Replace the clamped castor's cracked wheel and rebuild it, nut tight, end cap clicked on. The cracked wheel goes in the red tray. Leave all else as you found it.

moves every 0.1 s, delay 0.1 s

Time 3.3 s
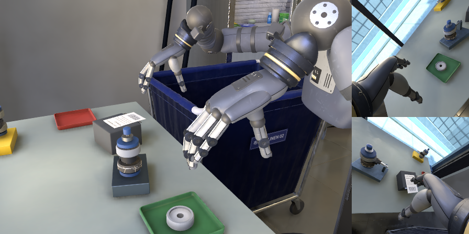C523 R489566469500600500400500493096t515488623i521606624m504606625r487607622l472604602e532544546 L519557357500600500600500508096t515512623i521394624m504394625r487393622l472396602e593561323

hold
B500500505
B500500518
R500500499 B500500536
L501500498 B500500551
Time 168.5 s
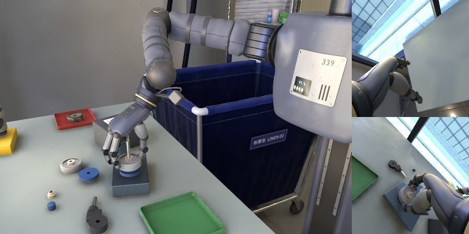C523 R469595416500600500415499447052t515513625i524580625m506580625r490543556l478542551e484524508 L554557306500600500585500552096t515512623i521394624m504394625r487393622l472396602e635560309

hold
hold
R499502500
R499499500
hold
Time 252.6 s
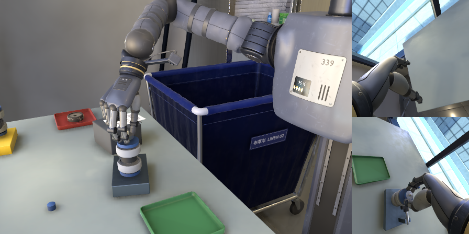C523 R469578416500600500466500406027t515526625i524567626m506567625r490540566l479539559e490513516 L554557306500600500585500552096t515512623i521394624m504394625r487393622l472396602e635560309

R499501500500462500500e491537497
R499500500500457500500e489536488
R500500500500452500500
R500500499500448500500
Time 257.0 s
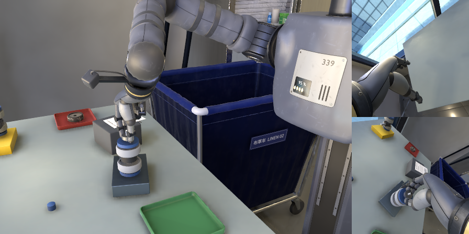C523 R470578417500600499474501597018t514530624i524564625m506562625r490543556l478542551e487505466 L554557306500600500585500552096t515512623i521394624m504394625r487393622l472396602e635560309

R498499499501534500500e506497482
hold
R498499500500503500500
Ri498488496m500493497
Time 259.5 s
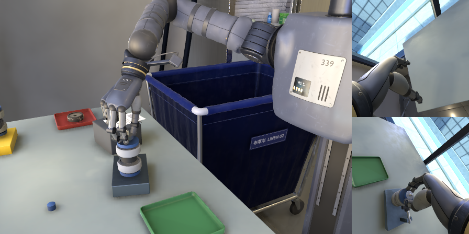C523 R469578416500600500465500406026t515526625i524567626m506568625r490539565l479539559e490516517 L554557306500600500585500552096t515512623i521394624m504394625r487393622l472396602e635560309

R499501500500462500500r500501501e491537498
R499501500500458500500e489538489
R499501500500452500500
R500500500500448500500
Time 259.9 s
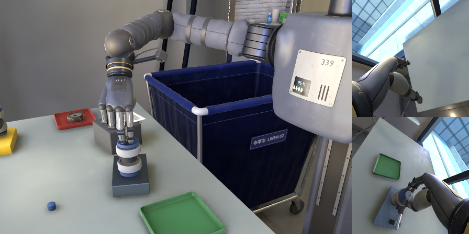C523 R469578417500600500522500403027t515526625i524567626m506568625r490540566l479539560e485530512 L554557306500600500585500552096t515512623i521394624m504394625r487393622l472396602e635560309

R500499499500446500500
R500500499500445500500
R500500499500445500500e490502448
R500499500501459500500e495494461
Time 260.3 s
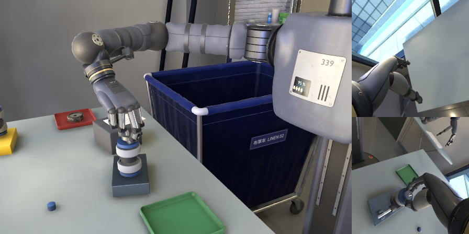C523 R469578416500600499585499447026t515526625i524567626m506568625r490540566l479539560e480533494 L554557306500600500585500552096t515512623i521394624m504394625r487393622l472396602e635560309

R501499500501480500500 Le498502500
hold
R500500501
hold
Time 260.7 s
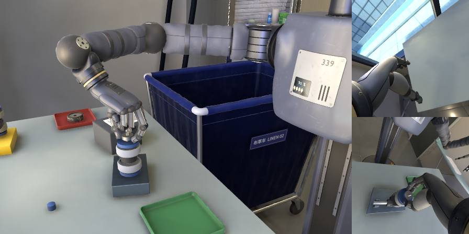C523 R469578416501600499596499472027t515525625i524567626m506568625r490540566l479539560e480532488 L554557306500600500585500552096t515512623i521394624m504394625r487393622l472396602e635561309

hold
R500500500500501501500t500507500i500494500m500495500
R500500500t500502500
R500500500500503500500i500494500m500495500
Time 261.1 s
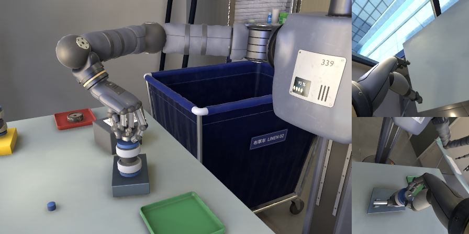C523 R469578416500600500596500472025t515526625i524566626m506567625r490540566l479539560e480532489 L554557306500600500585500552096t515512623i521394624m504394625r487393622l472396602e635561309

R500500500500506500500t500504499i499498499m500499500
R500500500500513500500t501512498i499496499m500498499r500500499l500500499
R500500500500521500500t502518495i498493497m500495497r500500497l501500497
R500500500500534500500t503521494i498490497m500492497e505496531
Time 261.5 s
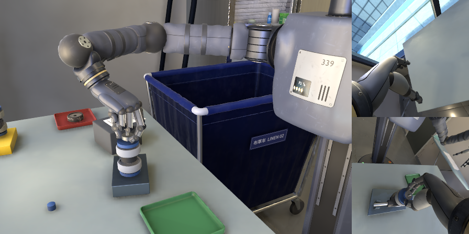C523 R469578416500600500593500462022t514527625i524563626m506564626r490540566l479539559e480532491 L554557306500600500585500552096t515512623i521394624m504394625r487393622l472396602e635561309

R500500500500546500500m500492497r500500497l501501497
R501500500500552500500r500500497l501500497
R501500500499552500500r500500497l500500498e514493542
R501500500499548500500r500500497l500500498e513487532
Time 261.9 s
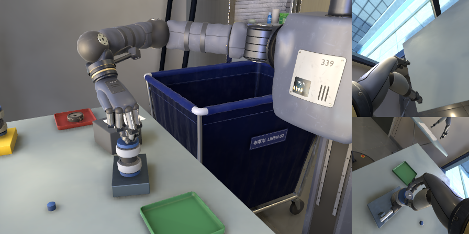C523 R469578417500600501546501411020t514529625i524563626m506563625r490540561l479539555e485530511 L554557306500600500585500552096t515512623i521394624m504394625r487393622l472396602e635561309

R501500500500544500500e511483522
R501500499500542500500r500501497l500501498
R501500499500541500500
R500500499500540500500
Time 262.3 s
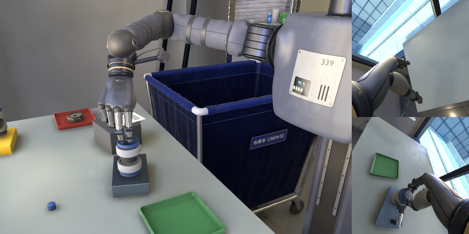C523 R469578417500600500483500401019t513529625i524562626m506564625r491541558l479540553e488524518 L554557306500600500585500552096t515512623i521394624m504394625r487393622l472396602e635561309

R500500499500540501500t505519494r499501498l500501499e500484494
R500500500500540501500
R500500499501542500500
R500500499501547500500t505518494m499491496r500502499l500501499e490486467
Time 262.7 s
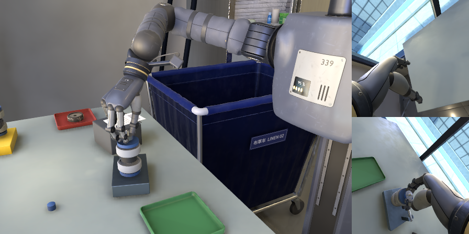C523 R469578417500600499432500427019t513529624i524563626m506564625r490542556l478541552e487519514 L554557306500600500585500552096t515512623i521394624m504394625r487393622l472396602e635561309

R500500499501551501500
R500500499501553501500e489487450
R500500499501554500500
R500500499501554500500e494492446
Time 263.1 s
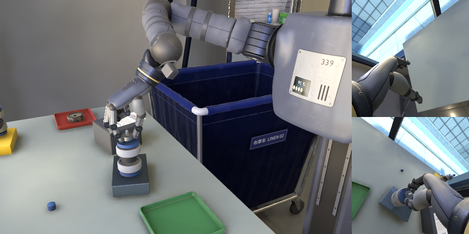C523 R469578417500600499402500482019t514529624i524563626m505564625r490543556l478542551e484515501 L554557306500600500585500552096t515512623i521394624m504394625r487393622l472396602e635561309

R500500499501553500500
R500500499502553500500e504484449
R500500499502553500500e510475451
R500499500501554500500e511480456
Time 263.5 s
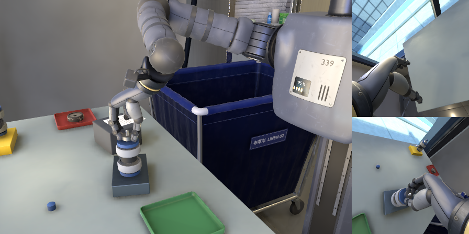C523 R469578417500600499423501563019t514529624i524562626m505563625r490543556l478542551e485508475 L554557306500600500585500552096t515512623i521394624m504394625r487393622l472396602e635561309

R500499500501554500500e510488463
R500499499501553499500e509494469
R500499499501546499500e508495475
R500499499500527500500
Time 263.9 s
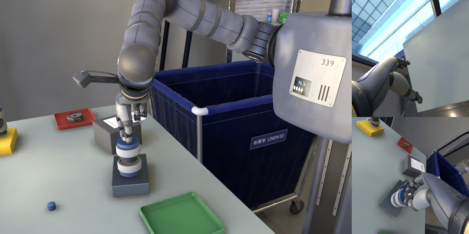C523 R469578417500600500480500598019t515529624i524563626m505563625r490543556l478542551e488505465 L554557306500600500585500552096t515512623i521394624m504394625r487393622l472396602e635561309

R500499499500510500500
hold
hold
R500499500500496500500t502512497i499493498m500495498
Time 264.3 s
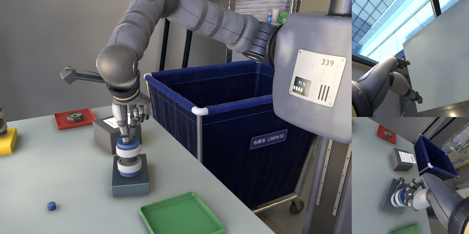C523 R469578416500600500505500600019t515529624i524563626m505564625r490543556l478542551e489504462 L554557306500600500585500552096t515512623i521394624m504394625r487393622l472396602e635561309

R500499500500489500500t501503500i500498500m500499500e503493501
R500499500500472500500t500499500i500501500m500501500
R500499500500455500500t500498500i500502500m500502500
R500500500500447499500t499498500i500503500m500503500
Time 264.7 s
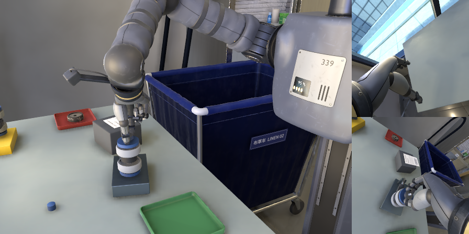C523 R469578416500600500476500597022t516527625i524564626m505565625r490543556l478542551e489500465 L554557306500600500585500552096t515512623i521394624m504394625r487393622l472396602e635561309

R500500500500445500500e502486528
R500500500500445500500
R501500500500445500500i500502500r500499502l500499501e494504545
R501500500500446500500r500498504l500498503
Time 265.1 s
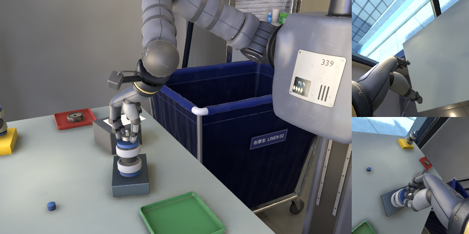C523 R469578416500600500418500558026t515526625i524567626m505567625r490543556l478542551e490497475 L554557306500600500585500552096t515512623i521394624m504394625r487393622l472396602e635561309

R499500501500446500500m501500500r500498504l500498503
R500500501500445500500r500499504l500499503
R501500501500446500500i500499499r500500504l501500503e502526557
R500500501500449500500l501500503
